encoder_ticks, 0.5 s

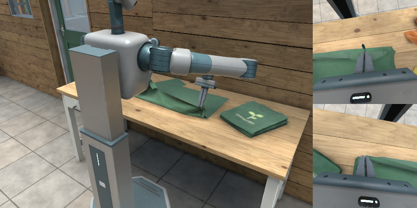R joints 75 45 -96 104 95 -89 59, 476 -250 895, -39 0 -92, 0 100 0, 4. L joints 77 39 -85 104 97 -97 66, 503 192 967, -35 0 -94, 0 100 0, 5. Torso joints 788. Base. Camera -791 -862 1648, 70 53 -47, 59 -80 -3
2907,2561,961,3231,3133,1038,2714,4,2922,2490,1076,3230,3157,940,2797,5,788,0,0,2048

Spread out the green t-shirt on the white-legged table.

2900,2504,963,3089,3186,989,2632,7,2918,2422,1073,3037,3158,912,2676,7,788,0,0,2048
